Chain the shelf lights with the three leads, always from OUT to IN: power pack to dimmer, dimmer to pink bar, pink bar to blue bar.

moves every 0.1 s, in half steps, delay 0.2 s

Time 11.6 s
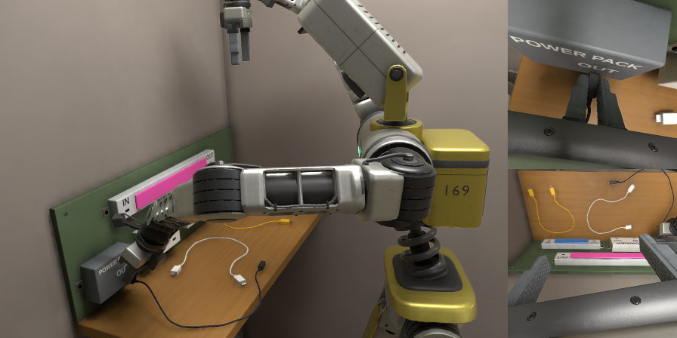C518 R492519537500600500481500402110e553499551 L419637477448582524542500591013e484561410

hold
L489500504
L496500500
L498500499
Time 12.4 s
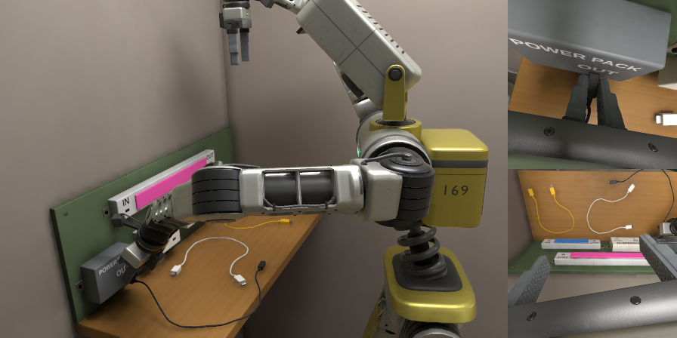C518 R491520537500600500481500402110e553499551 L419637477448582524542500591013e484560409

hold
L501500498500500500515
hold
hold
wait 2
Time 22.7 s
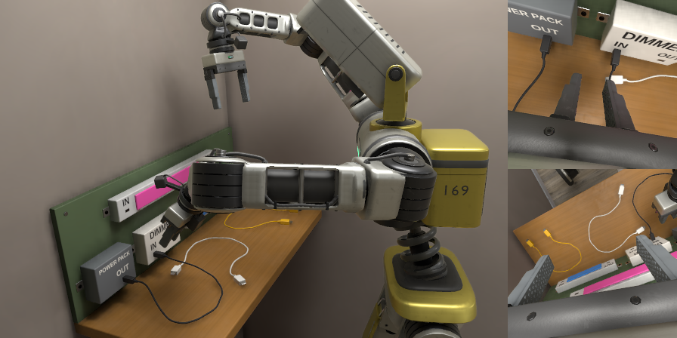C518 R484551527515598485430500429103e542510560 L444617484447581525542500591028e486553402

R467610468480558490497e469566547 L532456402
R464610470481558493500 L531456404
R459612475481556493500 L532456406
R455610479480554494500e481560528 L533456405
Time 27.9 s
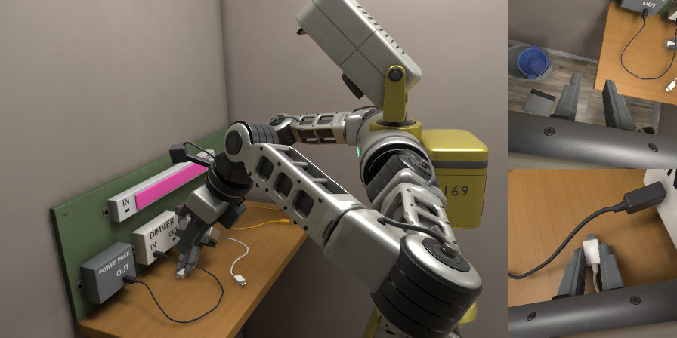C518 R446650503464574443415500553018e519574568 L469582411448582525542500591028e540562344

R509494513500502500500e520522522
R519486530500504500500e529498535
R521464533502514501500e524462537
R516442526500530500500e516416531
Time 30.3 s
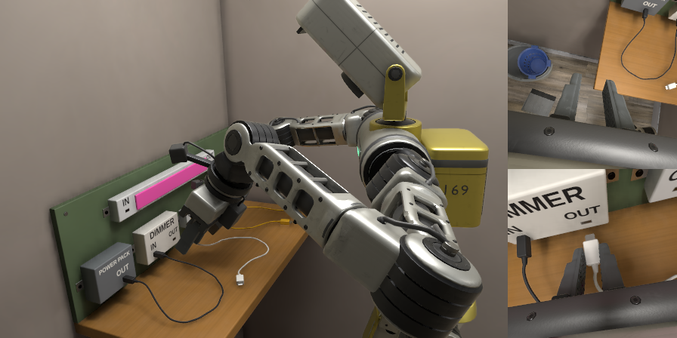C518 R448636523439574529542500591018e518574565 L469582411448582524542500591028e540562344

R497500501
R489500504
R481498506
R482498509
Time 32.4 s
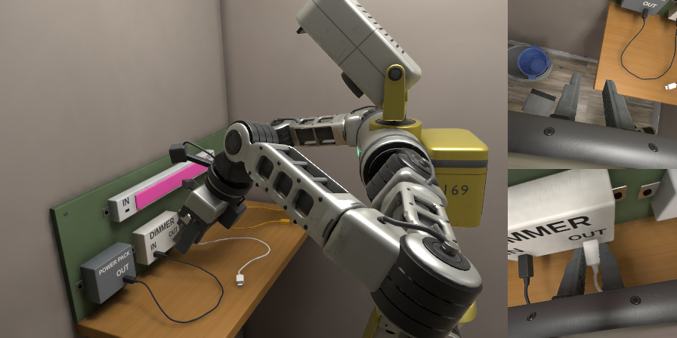C518 R441636525439574528542500591018e517575564 L469582410448582525542500591028e540562344

R503500499500500500516
hold
hold
R500500500
hold
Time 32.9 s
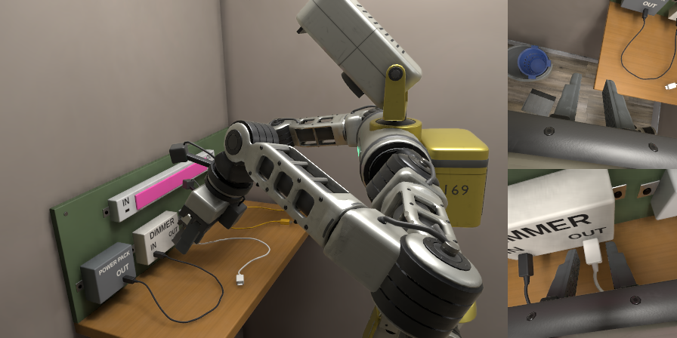C518 R442636525439574528542500591034e517575564 L469582410448582525542500591028e540562344

hold
R513484493500492500500e504480511
R527468487499482497500e513468527
R539464480499466497500
R547472474499450497500
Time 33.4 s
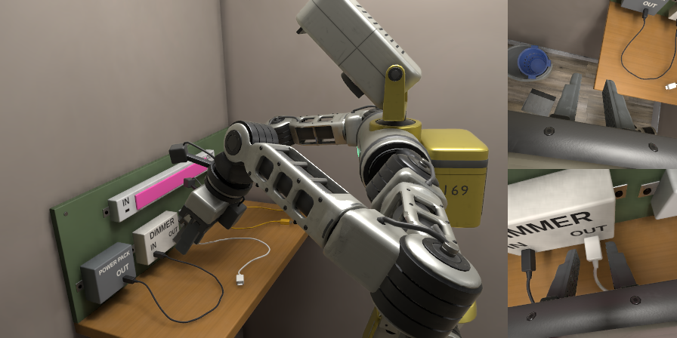C518 R443634524438574525538500592034e517573565 L469582410448582525542500591028e540563344

R549482471500442496500
R547492470500438496500
R544500471500436496500
R543504473500436496500e536480534 Le500500500
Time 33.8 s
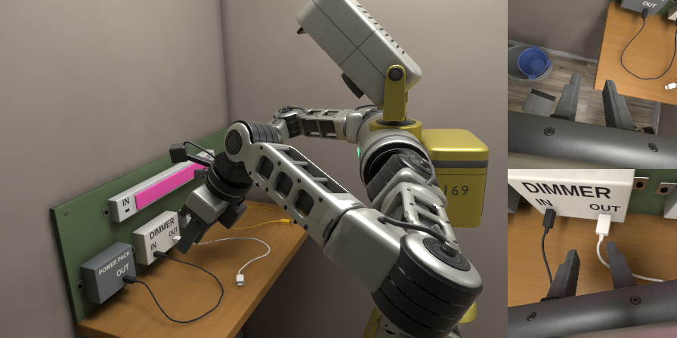C518 R453629518435576501502500600034e525568576 L469582411448582525543500591028e540563344

R541506472500436496500e529474526 Le500500500
R541508472502434496500e521474515
R540510473502434496500e513472509
R540510473502436496500e505474503
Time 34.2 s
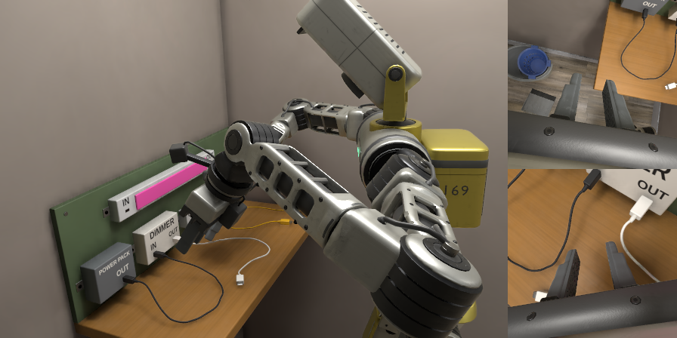C518 R463630512444578472455500589034e532564583 L469582410448582525542500591028e540563344

R538510474503436499500e497484496
R539510473503436499500e494502495
R539510473504436497500
R541510472504436497500
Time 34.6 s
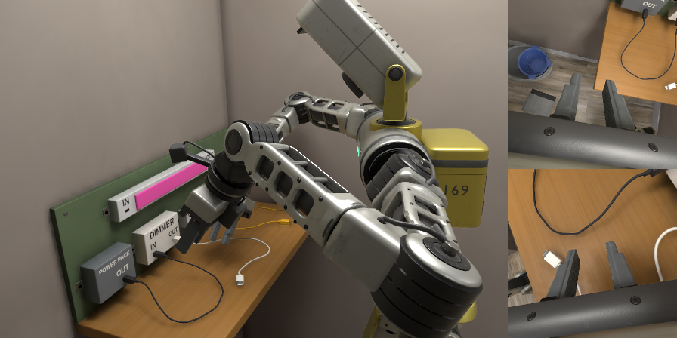C518 R472632506467580449416500554034e534559584 L469582410448582525542500591028e540562344

R540508473503438499500
R538510474503440499500
R531508480503452499500
R521506486502466501500
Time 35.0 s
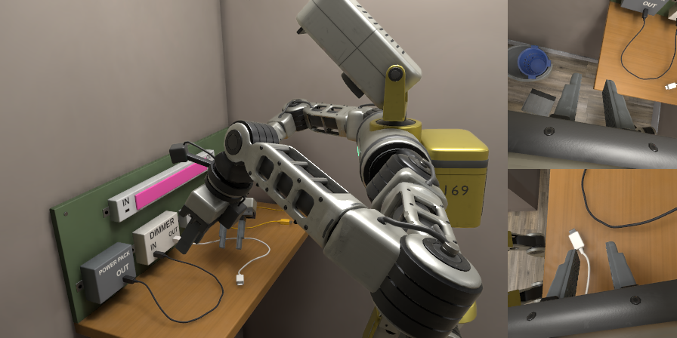C518 R481634500494581442401500511034e531566582 L469582410448582525542500591028e540563344

R510502494502482501500
R504500497
hold
hold
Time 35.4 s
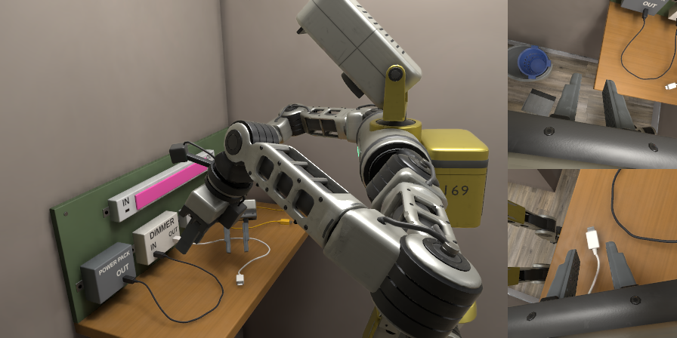C518 R484635498503582443400500495034e529567580 L469582410448582525542500591028e540563344

R501516489
R504534479500502500500
R506550471
R502554470499504502500
R502548479
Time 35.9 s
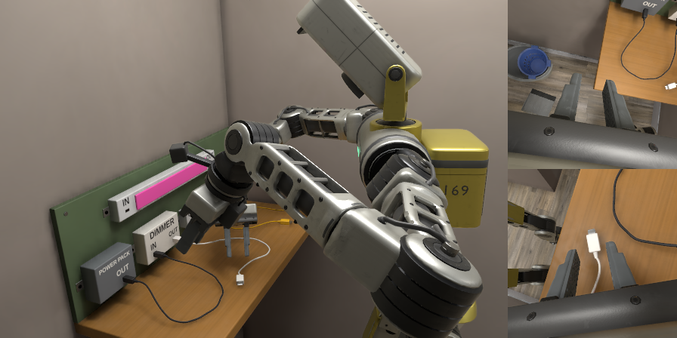C518 R484639495503582443400500495034e527570577 L469582410448582525542500591028e540563344

R502534487
R500522496500500500500
R501514498
R500508500
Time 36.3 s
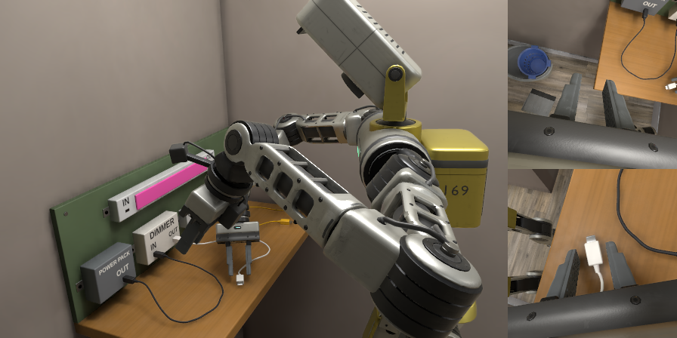C518 R485649491501582443400500497034e525575575 L469582410448582524542500591028e540563344

hold
R500500500
R500498500500500500466
hold
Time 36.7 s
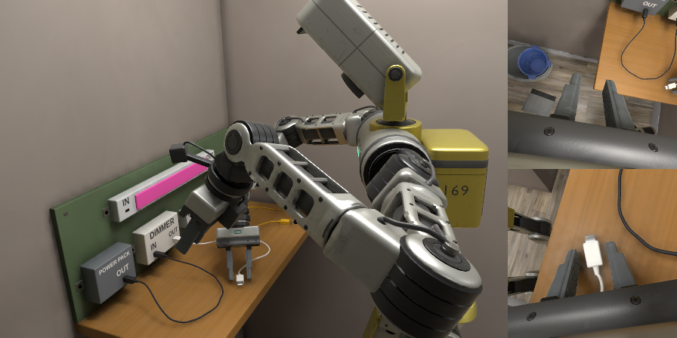C518 R485650491502582443400500497034e525576574 L469582410448582525542500591028e540563344

hold
hold
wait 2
R500474500500506500500e500476504
R498444499500512500500e502452510
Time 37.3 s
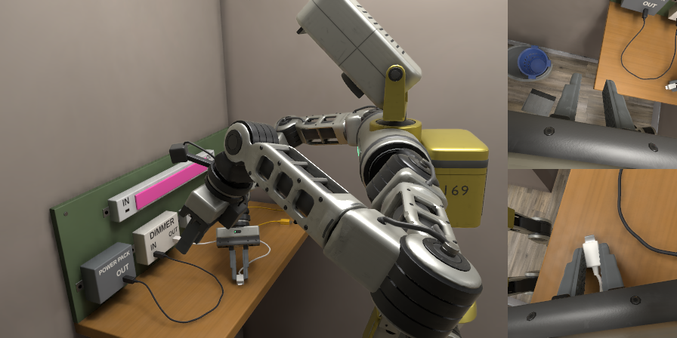C518 R485650491502582443400500497018e525575574 L469582410448582525542500591028e540563344

R493416496500522500500e508440515
R487402491500534500500e510430512
R475398483500546500500e503418499
R465406476498554499500e494414481
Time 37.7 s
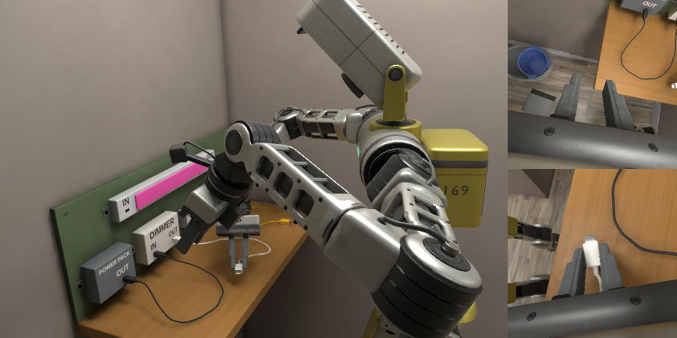C518 R484636491494582443400500510018e526563577 L469582410448582525542500591028e540562344

R458420472498558499500e488416467
R455436473498560499500
R452446476500560500500
R450452479500560500500
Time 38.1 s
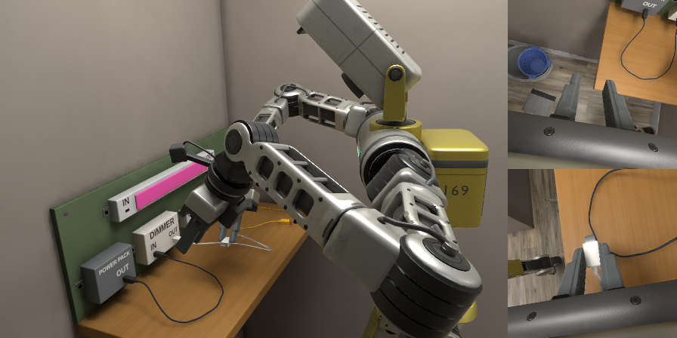C518 R477619486475582448410499543018e525549573 L469582410448582525542500591028e540563344

R447460484498560499500
R446466488498560499500
R443472493500560500500
R442476500499560502500
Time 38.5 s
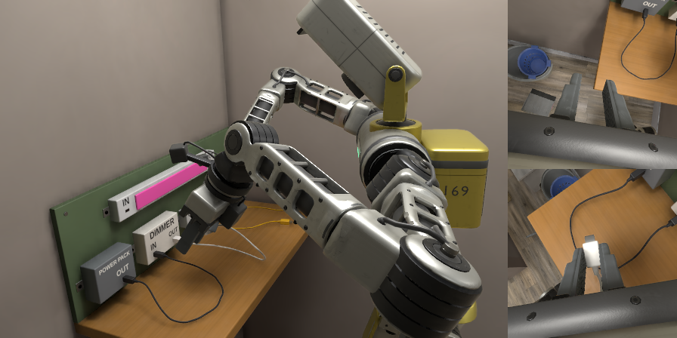C518 R465608481453582466441500581018e519537559 L469582410448582524542500591028e540563344

R441482506499560502500e478488437
R438488511500560500500e480490434
R436492515500560500500
R433492517499560502500
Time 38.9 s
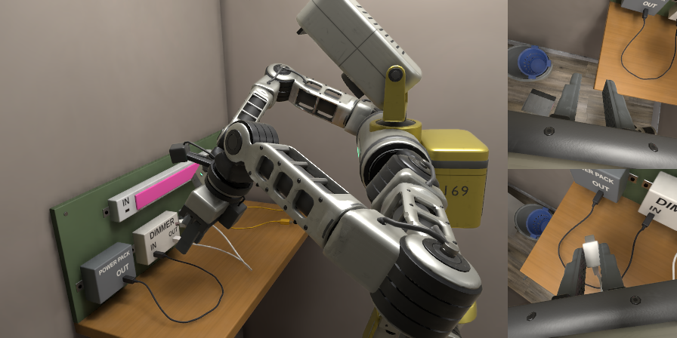C518 R452603482443581490482500598018e515534545 L469582411448582524542500591028e540562344

R429492520499558502500
R428488522500554500500
R436488524500540500500
R449486521502526501500
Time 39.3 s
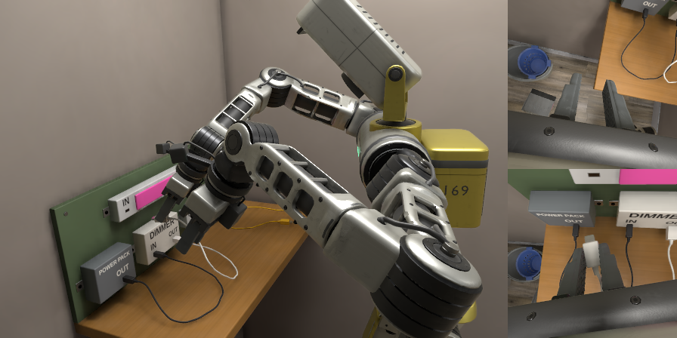C518 R439602485443581512521500598018e511537534 L469582410448582524542500591028e540563344

R472492515502514501500
R491496504
R500498500499500502500
R500498500
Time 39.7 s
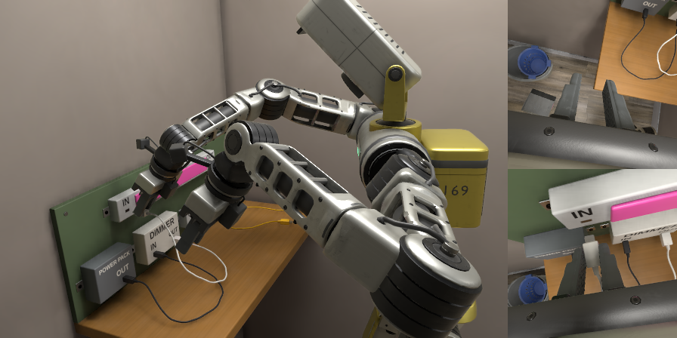C518 R428599489447581525542499591018e509542524 L469582410448582524542500591028e540563344

hold
R497500501
R491500504
R485502508
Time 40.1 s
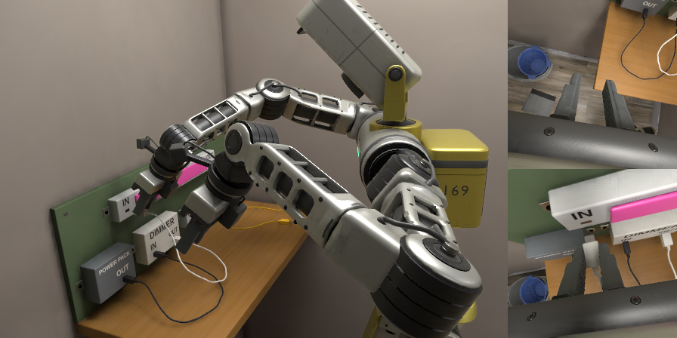C518 R428599489447581525542500591018e509542524 L469582410448582525542500591028e540563344

R483502507
R484500505
R487500504
R488500505
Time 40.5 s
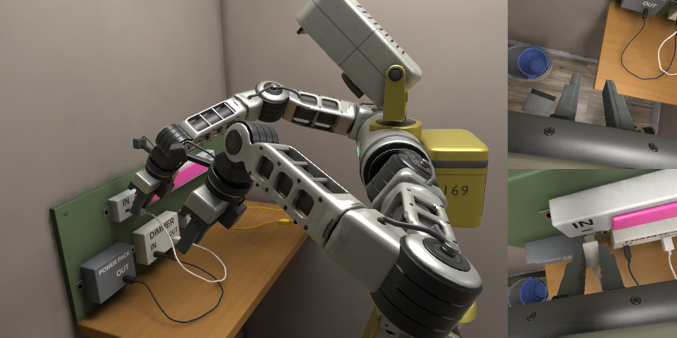C518 R425599490447581525542500591018e508544523 L469582410448582525542500591028e540563344

R485498508
R481500511500500500500
R478500511
R478500511
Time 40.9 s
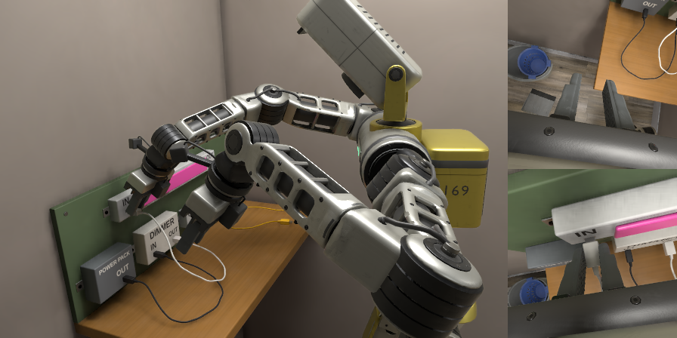C518 R423599491447581525542500591018e508545522 L469582410448582525542500591028e540563344

R481500511
hold
hold
R490500506501500503500
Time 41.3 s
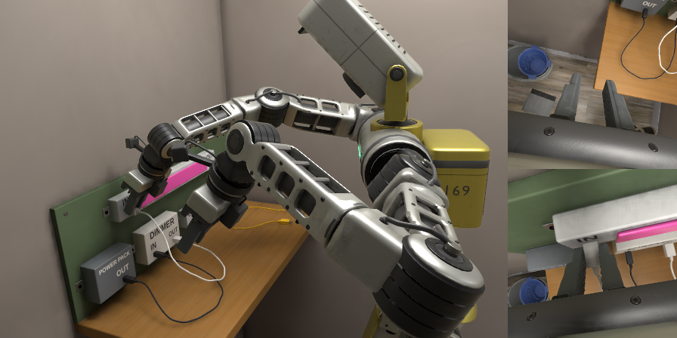C518 R422599492448582524542500591018e507547521 L469582410447581525542500591028e540563344

R496500503
R500500500499500502500
R503500499
hold
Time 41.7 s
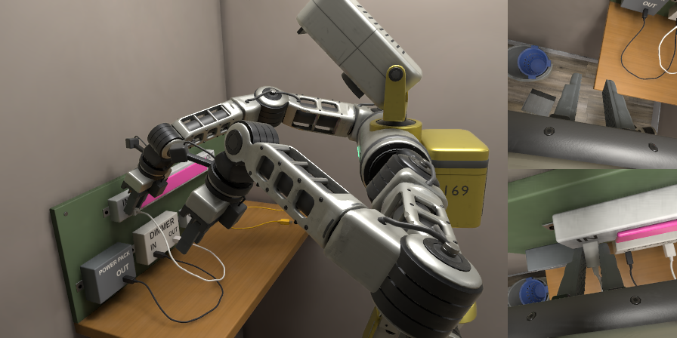C518 R422599492448582524542500591018e507546522 L469582410448582525542500591028e540563344

hold
R503500499501500498516
hold
hold
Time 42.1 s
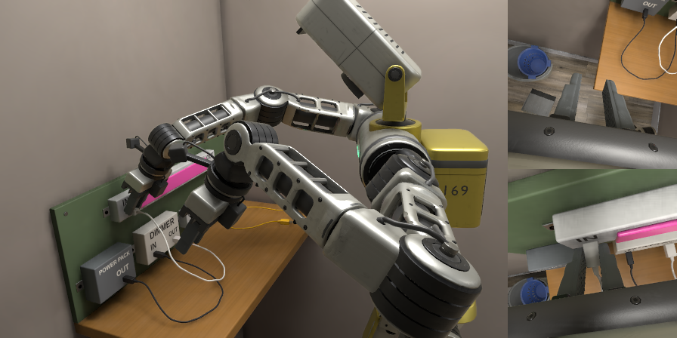C518 R422599492448582524542500591019e508546522 L469582410448582525542500591028e540563344

R500500500
hold
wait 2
R509484496499504502500 L503508517500512500500
R520462492501508503500 L505518534500526500503
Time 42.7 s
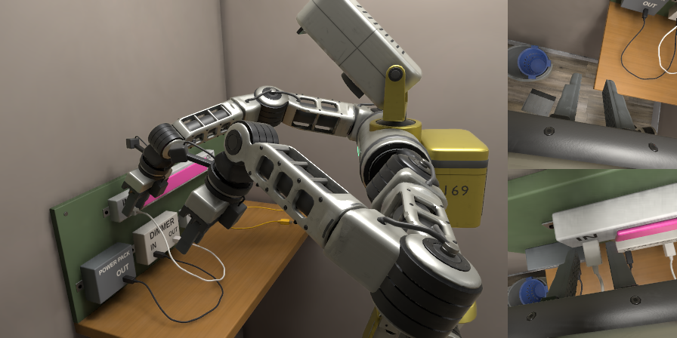C518 R422599491448582524542500591034e508546522 L469582410448582525542500591028e540563344

R535438493503512504500 L507524544500534500500
R549422496503516504500 L510526547500536500503
R561412504503516504500 L509526549500538500500
R566408511501514503500 L510528550500538500500
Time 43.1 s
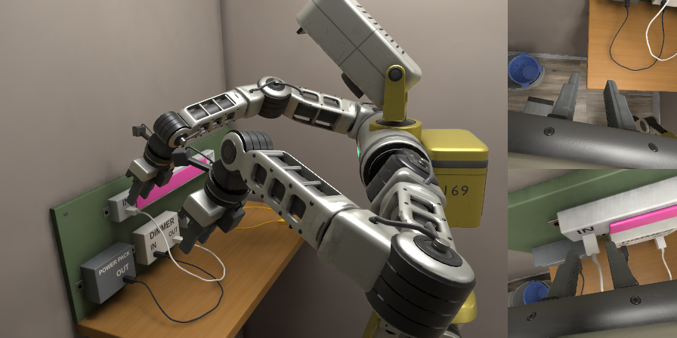C518 R429587490448580530550500587034e510537523 L470587419454582536562500579033e538562345

R571408516501512503500e541426530 L509528549500538500500
R571410518502510501500 L509526549500538500503
R572408521502510501500 L509526549500538500500
R572408521502510501500 L509526549500538500500e464482518
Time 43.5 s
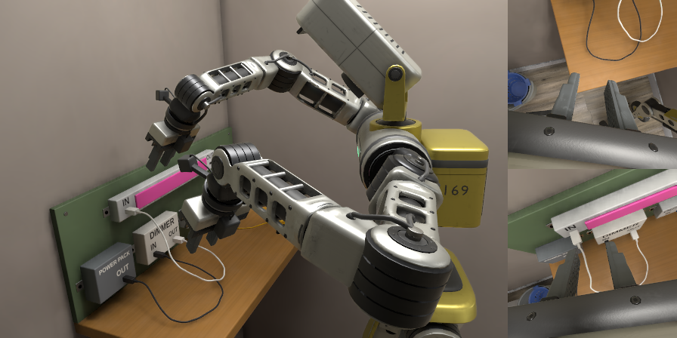C518 R444567493449579535557500582034e519521529 L472593430467582547582500558036e532559347

R571408520504510502500 L509526549502538501500e462480521
R571410520504510502500 L509526549502538501500
R572410521502510501500 L509528549500538500500
R571408520502512501500 L509526549500538500504
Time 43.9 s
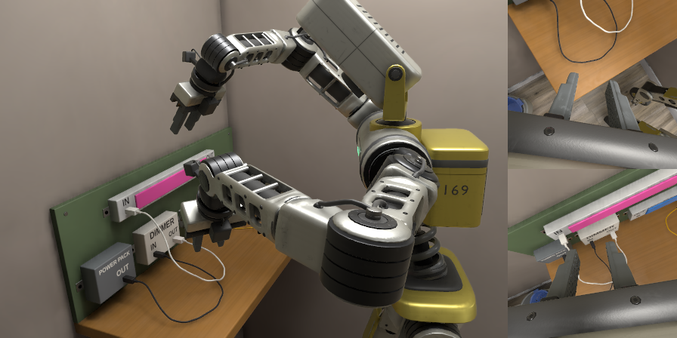C518 R460547498450577540563500578034e529510534 L474598441481582555595500532036e524556351

R571408520502512501500 L507526548500538500500
R571410518502510501500 L507526548500536500500
R567416518504510502500 L507524544500532500500
R561422517504508502500 L507518535500526500500
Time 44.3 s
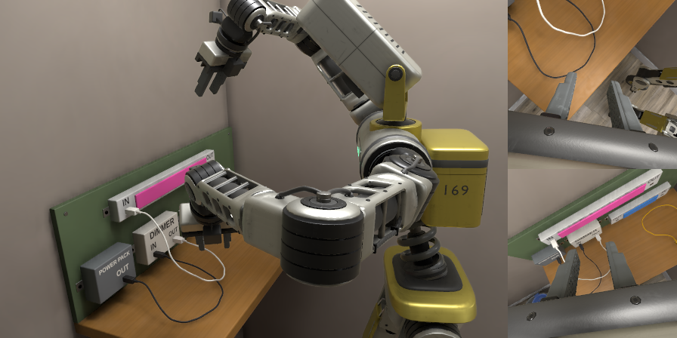C518 R473530501452576545569500573034e537504536 L475604450496582557600500507040e516554356

R547438513502506501500 L504510518502516501500
R533458510500506500500
R516480504 L500500500500500500500
R504494500
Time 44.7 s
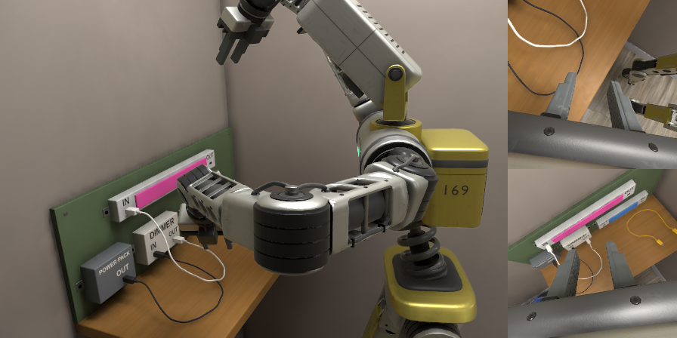C518 R485515505454575548572500569034e546498536 L477607457505582558600500491040e508554362

hold
hold
hold
B500500495
B500500487
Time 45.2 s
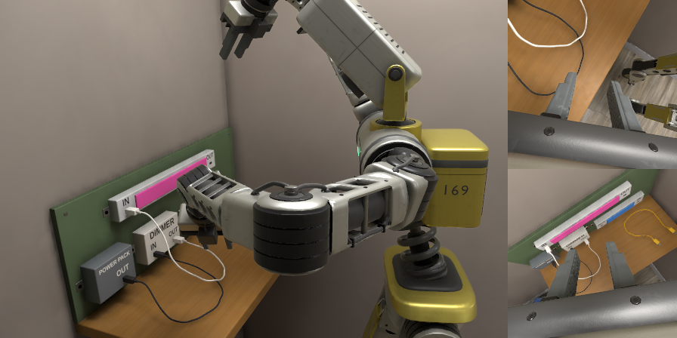C518 R487513505455575549573500568034e547498536 L477607457505582557600500491040e508554362

R499500502 B501500477
B502500467
B502500458
R501500503 L499500502 B503500450
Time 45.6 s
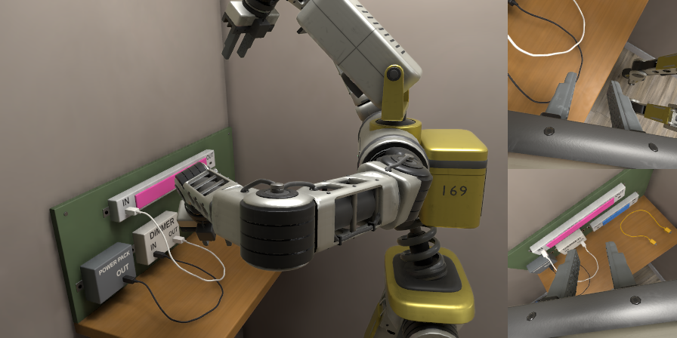C518 R489513511458575552577500563034e551498538 L476607463509582557599500485040e501554367

B503500443
B503500437
B503500431
L502500501 B504500427
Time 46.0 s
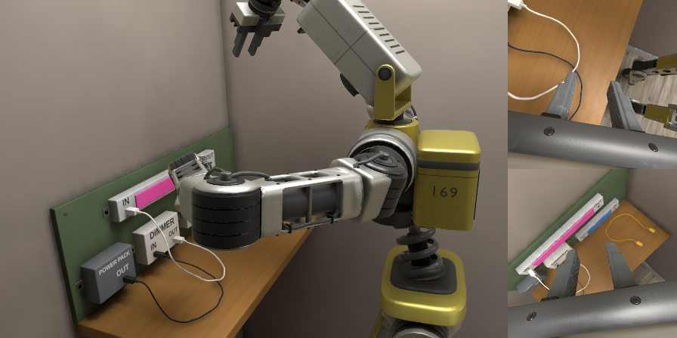C518 R495513524466575557586500552034e559498541 L475607479517582555596500471040e489554377

B504499423
R499500502 B504499420
B504500419
R502500501 L500500500 B504500419
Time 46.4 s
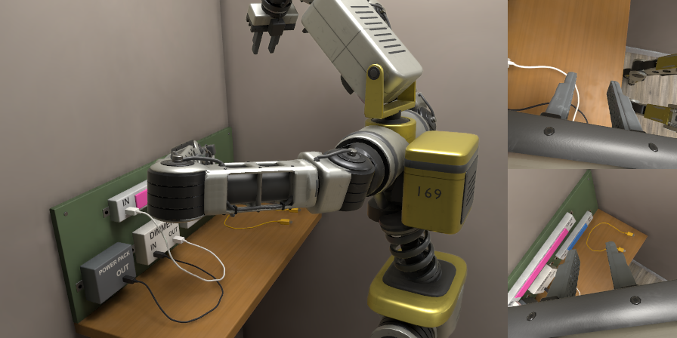C518 R510513545481575564596500528034e578498545 L479607507530582549585500447040e465554408

B504500421
B504500423
B504500426
B504499430
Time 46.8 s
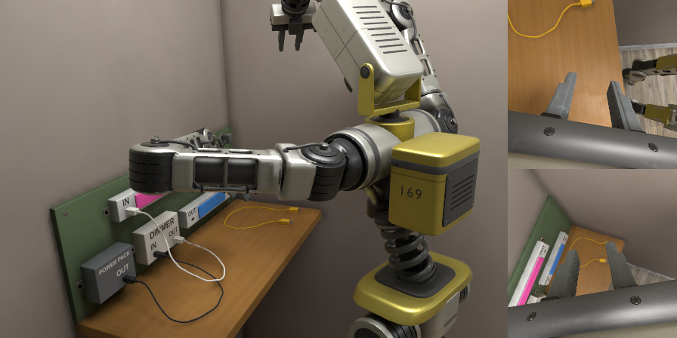C518 R529513561497575566600500504034e595498544 L490607530541582540570500428040e452554438

B504499436
B503500443
R498500499 B502500450
B502500458
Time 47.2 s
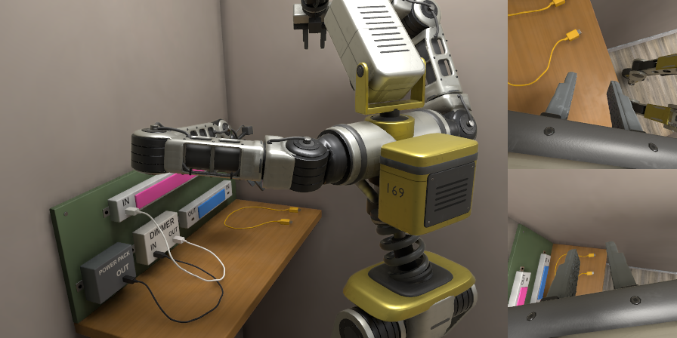C518 R545513569509575566599500487034e606498542 L501607546548582532556500417040e448554459

B502500467
L498500499 B501500476
R498500499 B501500485
hold
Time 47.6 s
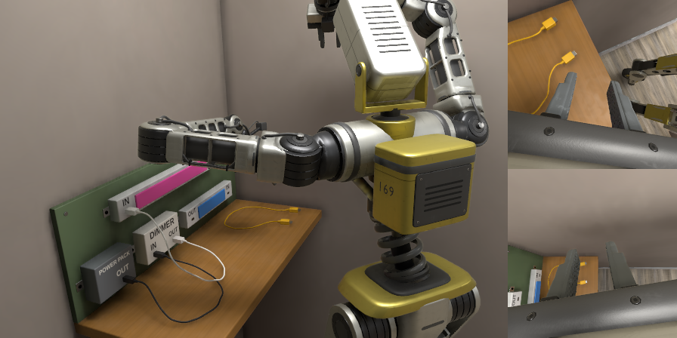C518 R557513573517575564597500474034e615498538 L510607556551582526545500411040e447554479

R498500499 L498500499
hold
hold
hold
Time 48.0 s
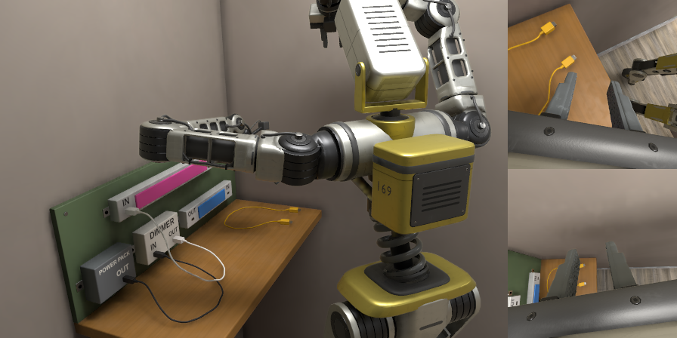C518 R557513573518575564596500473034e615498537 L511607556552582526544500410040e447554480

hold
L503510515500504500500
L509522531500510500500
L514534552500518500500
L517542567500524500500
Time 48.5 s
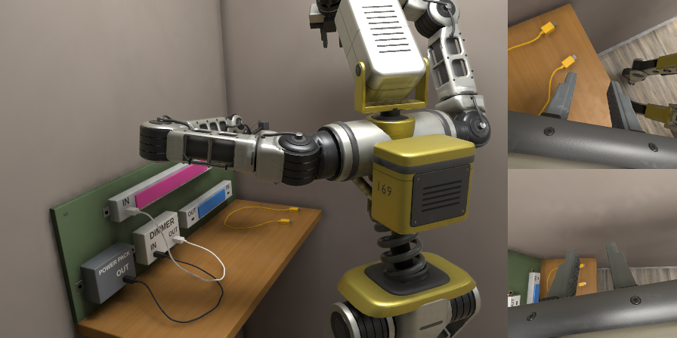C518 R558513573518575564596500473034e615498537 L511608558552582525542500409040e448555484

L520550580500526500500
L523556588500528500500
L524558591502530501500
L523558588502528501497
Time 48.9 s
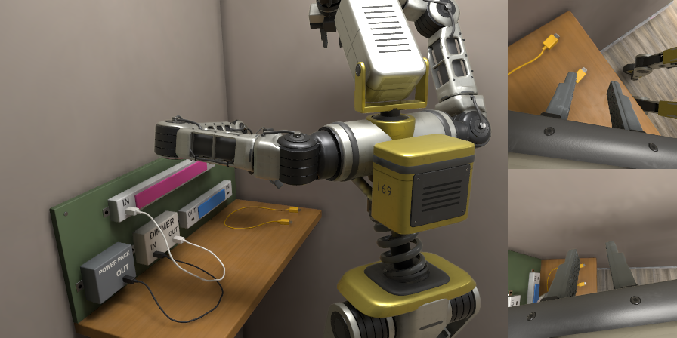C518 R558513573518575564596500473034e615498537 L514617571555582516528500404040e453559499

L521554582502526501500
L518548574502524501497
L514538556502518501500
L510526541500512500497
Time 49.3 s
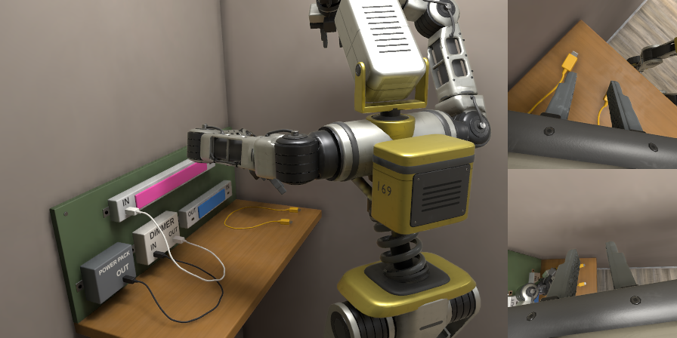C518 R558513573518575564596500473034e615498537 L519629590558582504507500400040e468569520

L503512521
L501504507501502503500
hold
hold
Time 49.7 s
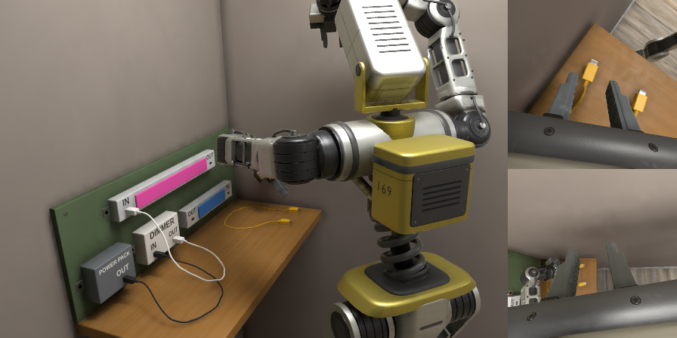C518 R558513573518575564596500473034e615498537 L522635599558581497496499400037e483575530

hold
hold
hold
L510514498
L521532497
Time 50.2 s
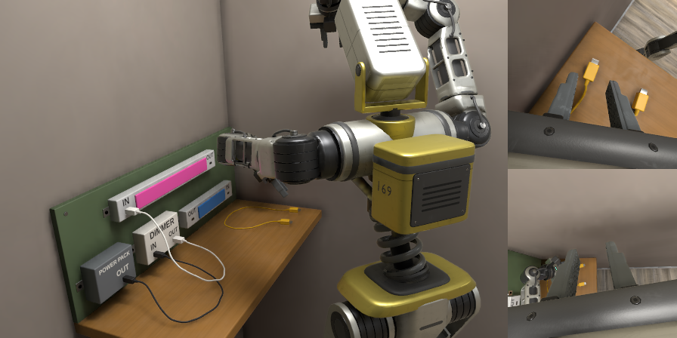C518 R558513573518575564596500473034e615498537 L522635599557582498496500400037e483575530

L529548497
L528554498
L521548499
L512536499
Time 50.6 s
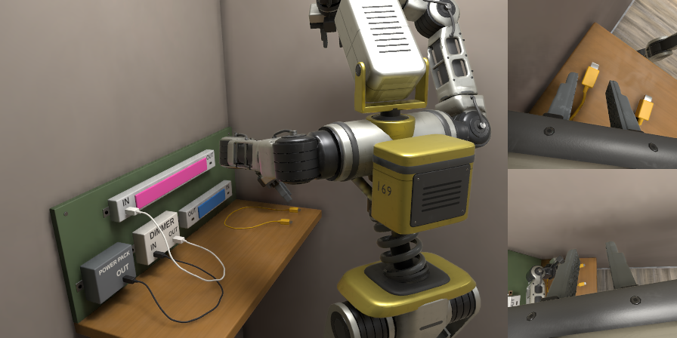C518 R558513573518575564596500473034e615498537 L526641599557582498496500400037e485578531

L504522500
L502514501
hold
hold
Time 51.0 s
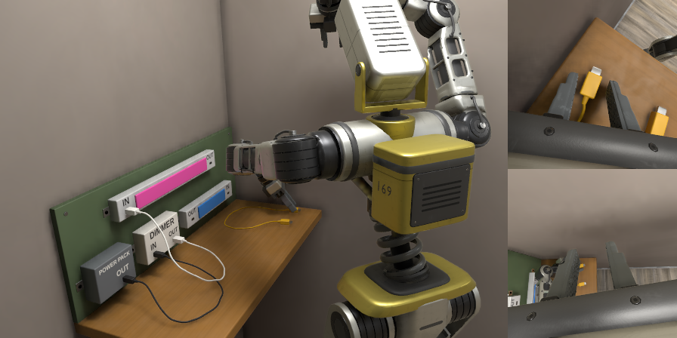C518 R558513573518575564596500473034e615498537 L529649599557582498496500400037e489583532

L500500500500500500464
hold
hold
hold
